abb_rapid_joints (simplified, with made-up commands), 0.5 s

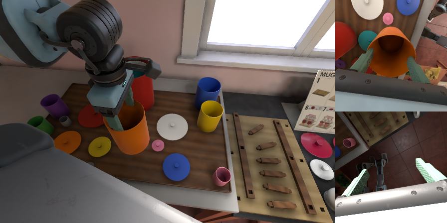R joints 20 118 33 136 123 -84 54, 328 -302 317, 0 0 -100, 1 -100 0, 110. L joints 142 58 -101 134 -77 87 0, 371 227 230, 0 0 -100, -97 -26 0, 78. Torso joints 353. Base. Head 24 52. Camera 201 31 541, 56 25 -79, 41 -91 0
T_ROB_R: MoveAbsJ [20.3,117.8,33.1,135.9,123.4,-83.7,54.4], v10, fine, tool0;
T_ROB_R: g_MoveTo 110.0;
T_ROB_L: MoveAbsJ [141.7,57.7,-100.7,134.3,-77.1,87.2,0.1], v10, fine, tool0;
T_ROB_L: g_MoveTo 77.8;
Set_torso [353.4];
Set_base [0.0,0.0,0.0];
Set_head [24.0,51.9];

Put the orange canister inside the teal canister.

T_ROB_R: MoveAbsJ [20.2,117.8,33.0,135.9,123.3,-83.6,54.4], v10, fine, tool0;
T_ROB_L: MoveAbsJ [149.9,56.0,-94.7,118.2,-66.4,99.2,-11.7], v300, fine, tool0;
T_ROB_L: g_MoveTo 81.1;
Set_base [-0.2,0.0,0.0];
Set_head [23.9,51.8];
